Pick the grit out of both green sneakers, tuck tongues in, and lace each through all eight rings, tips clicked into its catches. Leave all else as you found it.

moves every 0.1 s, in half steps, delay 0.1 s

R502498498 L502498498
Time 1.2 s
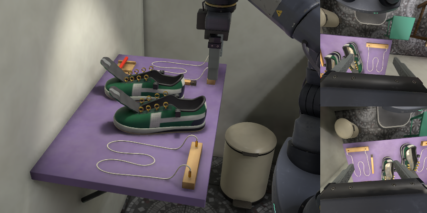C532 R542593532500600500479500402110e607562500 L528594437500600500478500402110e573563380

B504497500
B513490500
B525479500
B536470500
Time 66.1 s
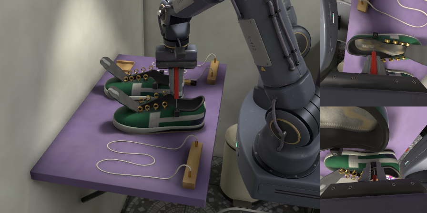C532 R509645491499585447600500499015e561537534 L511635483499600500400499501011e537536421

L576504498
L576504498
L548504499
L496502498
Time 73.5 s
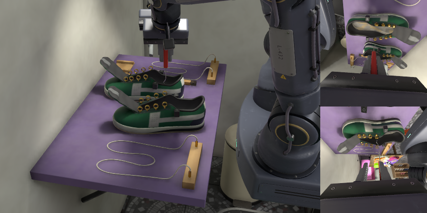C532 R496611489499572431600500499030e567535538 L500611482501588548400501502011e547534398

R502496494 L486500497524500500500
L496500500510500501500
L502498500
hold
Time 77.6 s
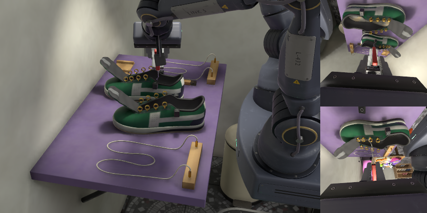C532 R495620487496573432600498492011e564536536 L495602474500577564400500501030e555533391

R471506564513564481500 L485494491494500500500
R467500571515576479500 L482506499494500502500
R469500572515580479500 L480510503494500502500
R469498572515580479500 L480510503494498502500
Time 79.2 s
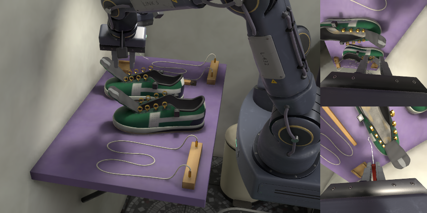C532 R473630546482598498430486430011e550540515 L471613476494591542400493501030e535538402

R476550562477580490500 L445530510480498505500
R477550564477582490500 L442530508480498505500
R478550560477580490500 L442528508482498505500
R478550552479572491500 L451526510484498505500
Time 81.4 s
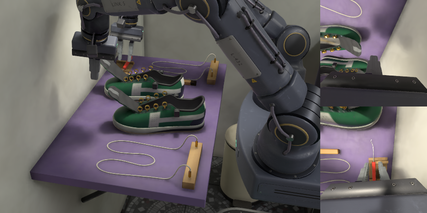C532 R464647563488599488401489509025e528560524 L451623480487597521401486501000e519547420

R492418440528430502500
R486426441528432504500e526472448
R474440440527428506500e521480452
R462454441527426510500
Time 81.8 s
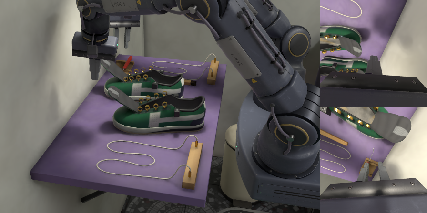C532 R462631552489599502409491460025e535552514 L451623480487597521401486501000e519547420

R447468440527422516500
R439482438523424518500
R440492444519430519500
R444498452517440517500
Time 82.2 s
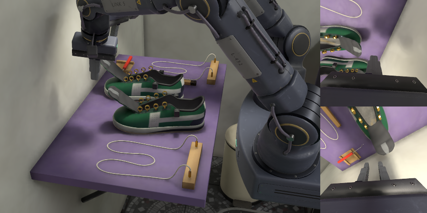C532 R450623538473596511450496414025e538549507 L451623480487597521401486501000e519547420

R460498469513458513500
R472498480507474510500
R487498491502488506500
hold
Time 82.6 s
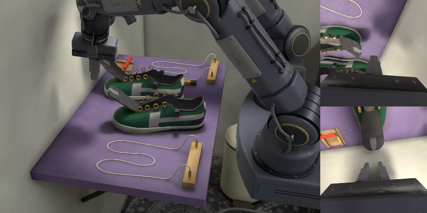C532 R442623532463592510475500403025e538550508 L451623480487597521401486501000e519547420

R502498500500500500500
hold
hold
R504516502500500500475 L502518500
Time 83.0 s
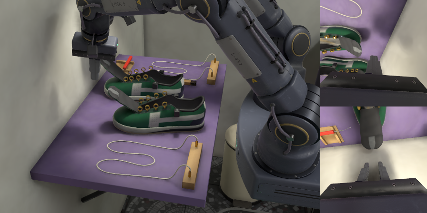C532 R441623531462592510476500403025e537550508 L451623480487597521401486501000e519547420

R504536502 L502540500
R506560504500502500500 L504566498
R508566501 L506574498
R518544497 L522548498
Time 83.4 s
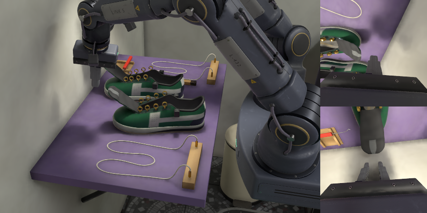C532 R442632532462592510475500403017e535552508 L452633480487597521401486501000e516549421

R528510494498500498500 L538506499
R537476491497500492500e518484493 L548468500500500498500
R547462489497500486500e522482492 L552454500500500496500
R561462486495500480500e526480494 L562456501499500492500
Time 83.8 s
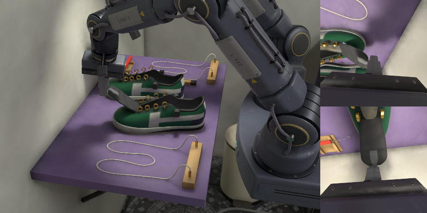C532 R447633531465593509475500403000e539549506 L459633480488597521401487501000e521545418

R573468483494500474500e528478500 L574466501499500490500
R583484480494500470500e524482500 L584484500499500488500
R583504480494500470500e518486499 L584500500499500490500
R581518480494500472500e512492499 L582518500499500490500
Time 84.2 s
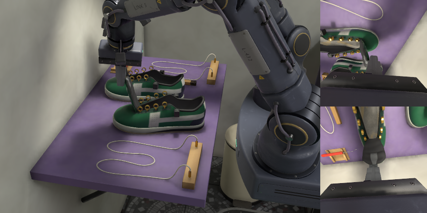C532 R462628527482598505475500403000e545544506 L474628479494598521400494501000e529540415

R573530483494500474500e506496500 L574530501501500492500
R563538485495500480500e502500498 L564536501501500492500
R553534488497500486500 L554534500
R545530489 L546532501
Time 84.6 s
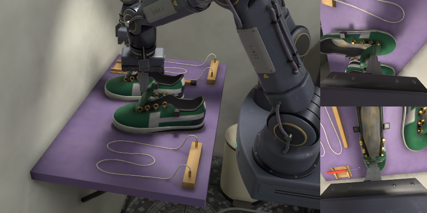C532 R475634524497600501475500403000e546543506 L487633479499598521400499501000e531539414

R535526491 L538526499
R528522494 L530522500
R520516495 L520516501
R512512497 L510512499
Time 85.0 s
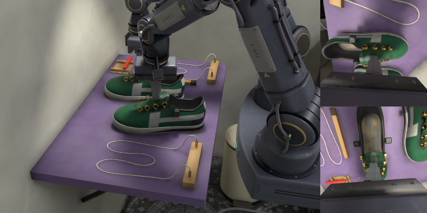C532 R482640522500600501475501403000e548542505 L495640479500598521400499501000e532538414

R506510500 L506510500
R502506500 L502508500
R502502500 L502504500
L502498500
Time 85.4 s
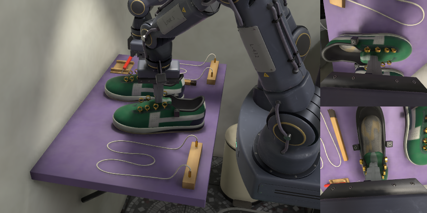C532 R483642522500600501475501403000e548542505 L496642479500598521400500501000e532538414

R502492500 L502492500
R502466500 L502466500
R502438500 L502440500
R502436500 L502436500500500500500
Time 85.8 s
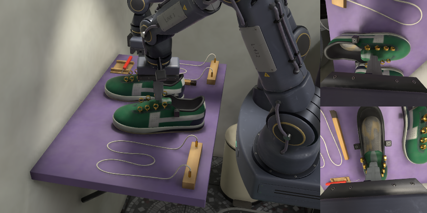C532 R483636522500600501475501403000e551540506 L496636479500598521400500501000e535537412

R502452500 L502452500
R500476500 L500474500
hold
R502498500
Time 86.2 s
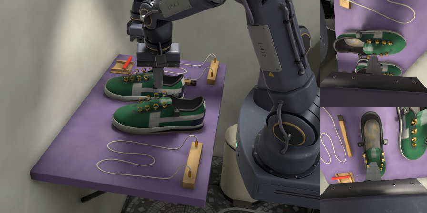C532 R483629521500600501475501403000e553539506 L496629479500598521400500501000e537536411

hold
hold
hold
R519500511500494494518 L494498506500502498514
R538500525499484488500 L483496513500502496500
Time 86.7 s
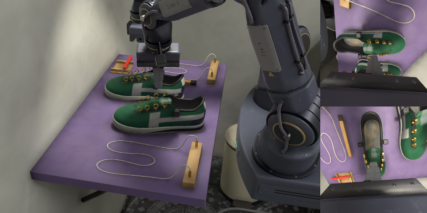C532 R485629522501600501477501403000e554538507 L495629480501598521400500501000e536536411

R563500546501472480500 L470492524498504494500
R581500560502462474500e512490525 L460492531497504492500
R591500566502458472500 L456490533499506492500
R593502567504458470500 L454490531499506492500
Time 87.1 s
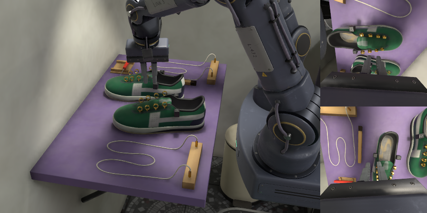C532 R499630533517598503501503400018e557536512 L488628485506598520400506504014e529540417

R593502567504458468500 L454492531499506492500
R589506566506458468500 L456496531497504492500
R589512566510460467500 L456498531497504492500
R585518564514462467500 L458502531500504494500
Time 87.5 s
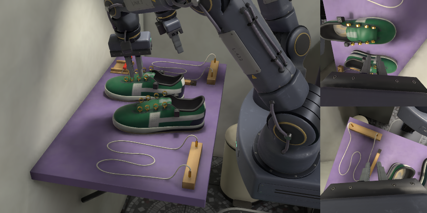C532 R518632547537592515532503405018e559535517 L478627492513598517401512508014e519547425

R583526564517462465500e481510485 L458508529500504494500
R583532566521462462500 L458514527500504494500
R577538565523464462500 L460518527497504492500
R575542563525464462500 L462520527498504494500
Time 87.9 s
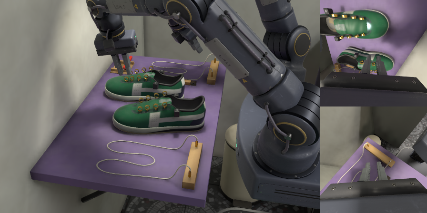C532 R535638560552577538556503417018e554537514 L469629498519597516402517511014e511556434

R566540555524468466500 L468520524500504494500
R555530544520474472500 L473516520500504496500
R538520529515482481500 L483510513
R523512518509488489500 L491506509500502498500
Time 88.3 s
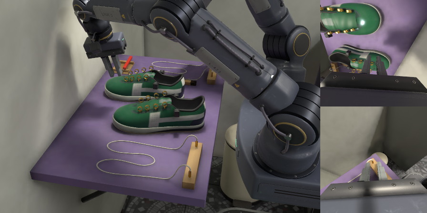C532 R546645570557558558571500430018e544544508 L463633503523596515403521513014e506565441

R511506507504494496500
hold
hold
hold
hold
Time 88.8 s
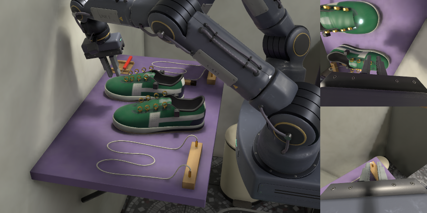C532 R547646571556556560573500432018e542546507 L462634503523596515403521514014e506566442

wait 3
R502504504
R505510508
R507518516
R509524517
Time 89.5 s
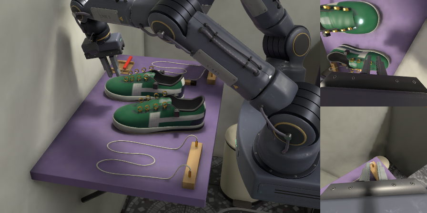C532 R548648573556556560573500432018e540547508 L462634503523596515403521514014e506566442

R513522517
R515518515
R513512511
R509506507
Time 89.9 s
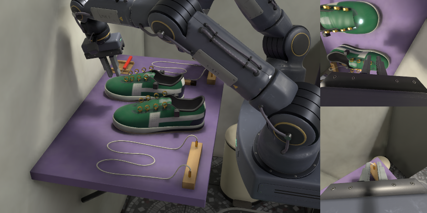C532 R550652576557556560573500432018e537550509 L462634503523596515403521514014e506566442

R504502504
hold
hold
R502498498502500500482
hold
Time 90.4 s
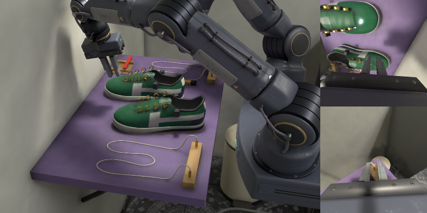C532 R551653577556556560573500432018e536551510 L462634503523596515403521514014e506566442

hold
hold
hold
hold
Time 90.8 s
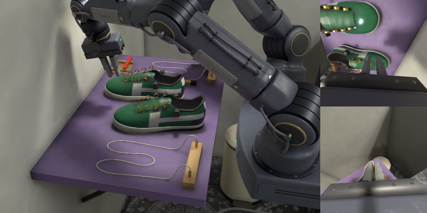C532 R551653577557556561573500432005e536551509 L462634503523596515403521514014e506566442

hold
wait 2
R502488500
R502476500e518484497
R496458496496500502500e536468501
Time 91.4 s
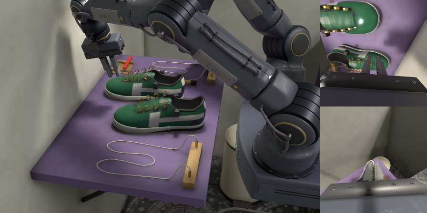C532 R551651577556556560573500432005e538549509 L462634503523596515403521514014e506566442

R483450491492498503500 L502498498
R455460481475494508500
R426474469459492513500
R403480461445490518500
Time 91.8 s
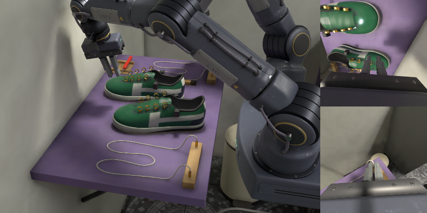C532 R542643573551569552576493435005e550540516 L462634503523596515403521514014e506566442

R394482456441488520500
R392482454439488522500 L502500504
R390484452437488523500 L505502510
R392492450437488521500 L509506519
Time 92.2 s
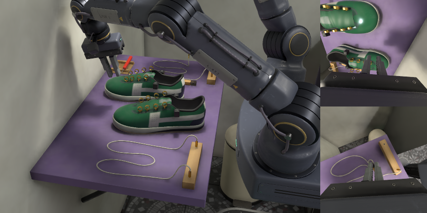C532 R520640564536591521583480448005e556538529 L463634504523596515403521514014e506567443

R390496448437486523500 L512508527
R390502448437486523500 L517512539
R388504448435488523500e443554548 L520516549
R392508450437488521500 L522518557
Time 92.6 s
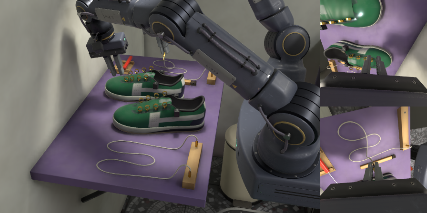C532 R497639554521596482591474467005e549545540 L465637512523596515403521514014e506570448

R392508448435488521500 L522520559
R404512451441490520500 L522518555
R423516456449494518500 L519514545
R453522459463498511500 L512508527
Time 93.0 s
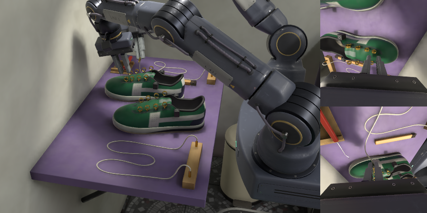C532 R478640546512585449596477483005e539557548 L469640523523596514403521514014e507574455

R477526466474500506500 L507504514
R494524474484502503500 L504500504
R503518484492502503500
hold
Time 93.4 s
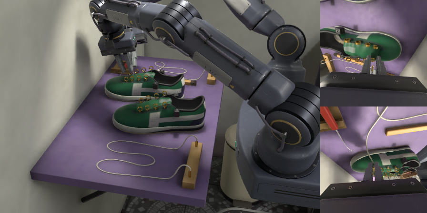C532 R473646540508575435597479487005e534566553 L470641526523596515403521514014e508576458

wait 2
R502500498
hold
L502498496
hold
L502498496
hold
